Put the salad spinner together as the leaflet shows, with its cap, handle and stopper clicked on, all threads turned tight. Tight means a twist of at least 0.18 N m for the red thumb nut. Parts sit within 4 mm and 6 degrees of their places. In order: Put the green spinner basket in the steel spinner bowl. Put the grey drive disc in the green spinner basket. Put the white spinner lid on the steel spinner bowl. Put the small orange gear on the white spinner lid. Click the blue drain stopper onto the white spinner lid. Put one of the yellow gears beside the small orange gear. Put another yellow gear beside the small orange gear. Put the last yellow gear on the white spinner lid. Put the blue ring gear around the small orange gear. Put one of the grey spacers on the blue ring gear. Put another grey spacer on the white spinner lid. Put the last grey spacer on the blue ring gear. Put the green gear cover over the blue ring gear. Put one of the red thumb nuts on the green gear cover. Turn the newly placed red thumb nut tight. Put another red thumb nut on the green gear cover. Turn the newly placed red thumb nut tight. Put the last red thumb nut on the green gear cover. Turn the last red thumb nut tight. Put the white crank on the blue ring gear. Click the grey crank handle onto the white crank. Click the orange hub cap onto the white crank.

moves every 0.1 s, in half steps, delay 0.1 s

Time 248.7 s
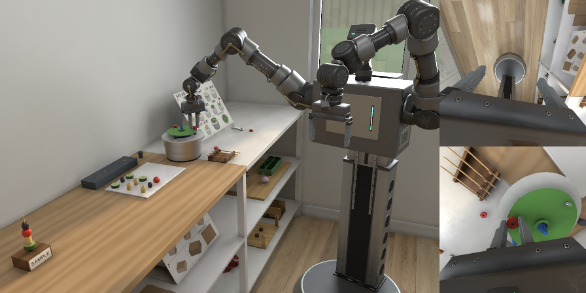C520 R463646726500600500404500472024e516539702 L584610557500600500424500565110e650517566

R500500500500622500500
R500500500500622500500
R500500500500622500500e510502533
R500500500500622500500
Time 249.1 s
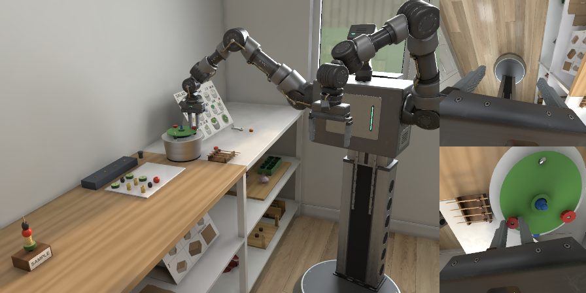C520 R463646726500600500414500551024e518539709 L584610557500600500424500565110e650517566

R500500500500622500500
R500500500500622500500
R500500500500622500500
R498500499500622500500
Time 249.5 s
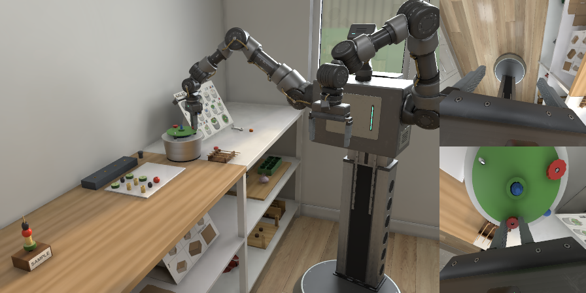C520 R463646726500600500479500598024e520541716 L584610557500600500424500565110e649517566

R498500499500622500500
R500500500500622500500e506514531
R499500502500622500500
R500500500500622500500
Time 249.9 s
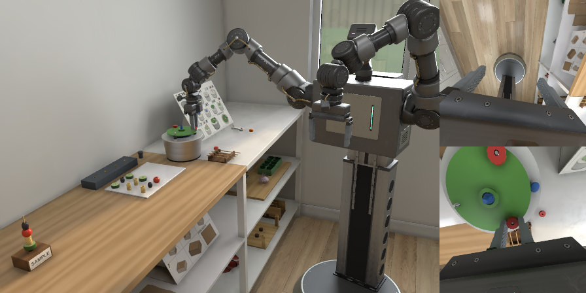C520 R463646726500600500557500582024e521544722 L584610557500600500424500565110e649517566

R500500500500622500500
R500500500500622500500
R500500500500622500500
R500500500500622500500
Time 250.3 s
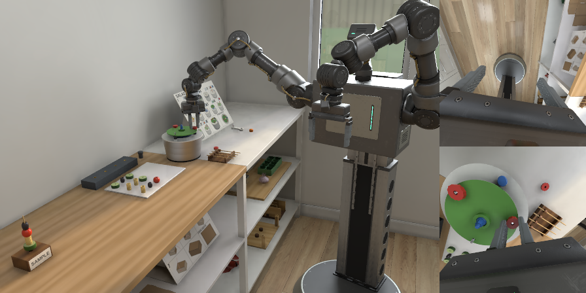C520 R463646726500600499599500514024e522548729 L584610557500600500424500565110e649517566

R500500500500622500500e499524522
R500500500500622500500
R500500500500624500500
R500500500500624500500
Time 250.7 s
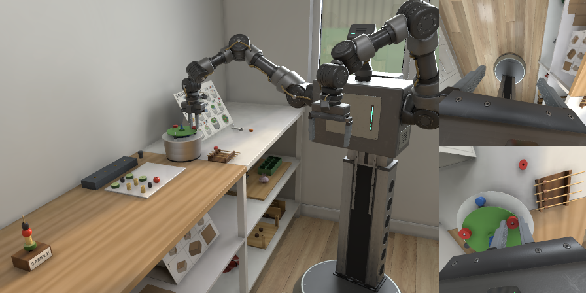C520 R463646726500600500578500437024e522554734 L584611557500600500424500565110e650517566

R500500500500624500500
R501500498500616500510
R501500498500576500509
hold
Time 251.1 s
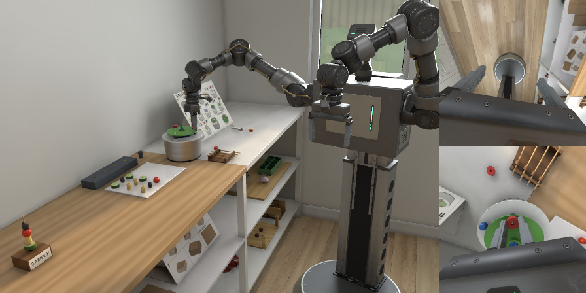C520 R463646726499600500510500401033e522559738 L584610557500600500424500565110e650517566

R500500500500506500500
R500500500500494500500
R500500500500456500500
R502500501500414500500e501474483
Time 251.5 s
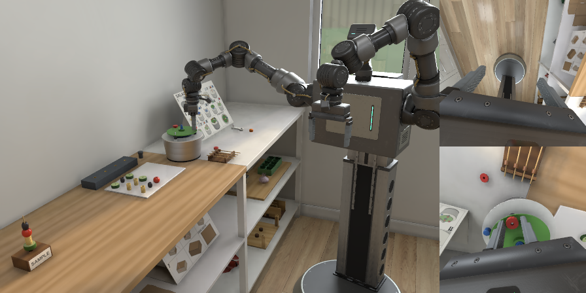C520 R463647726499600500506500400033e522559738 L584610557500600500424500565110e650517566

R502498501500388500500
R503498499500382500500
R501498498500382500500
R500500500500382500500
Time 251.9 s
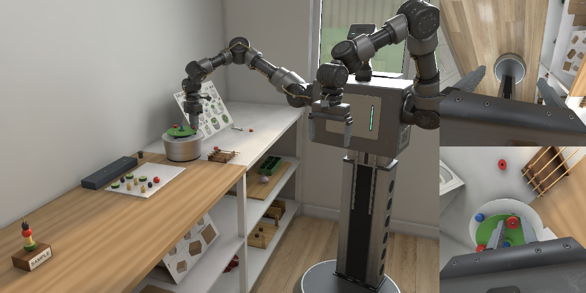C520 R463647726500600500571500430033e522553734 L584610557500600500424500565110e649517566

R500500500500384500500
R500500500500384500500e499470469
R500498500500384500500
R502498501500384500500
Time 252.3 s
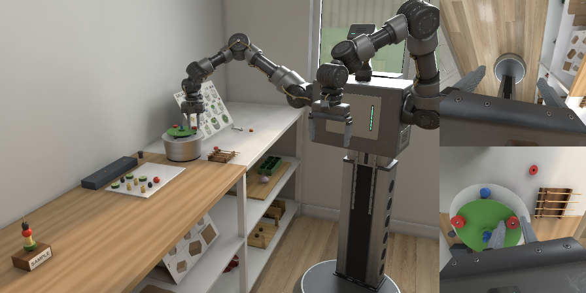C520 R463647726500600500600500500033e522548728 L584610557500600500424500565110e649517566

R503498499500382500500
R500500500499384502500
R500500500499384502500
R500500500500384500500
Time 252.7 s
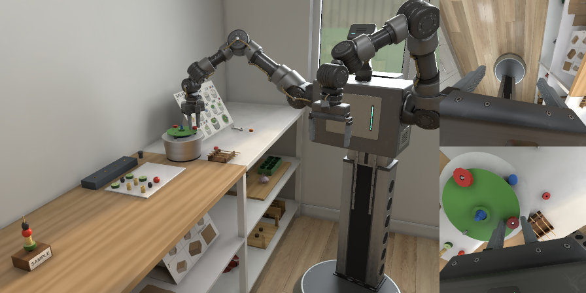C520 R463647726500600500570500571033e521544723 L584610557500600500424500565110e649517566

R500498500500384500500
R500498500500382500500
R500500500500382500500e493484462
R502500501500384500500
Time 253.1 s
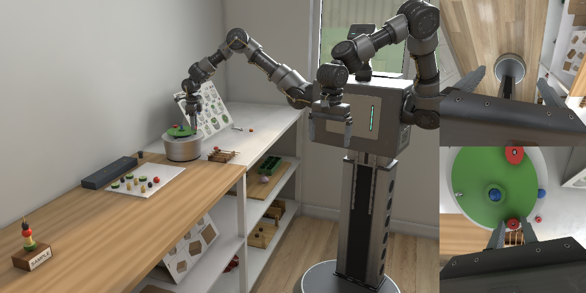C520 R463647726500600500499500600033e520541716 L584610557500600500424500565110e649517566

R502500501500384500500
R500498500498382499500
R500498500498382499500
R500498500499384502500
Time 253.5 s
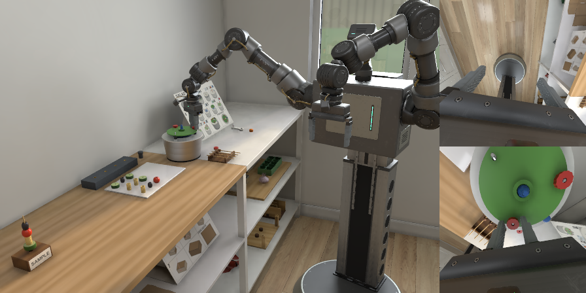C520 R463647726501600500429500570033e518540709 L584610557500600500424500565110e649517566

R500500500499384502500
R501500498500382500500
R500500500500382500500
R500498500500382500500
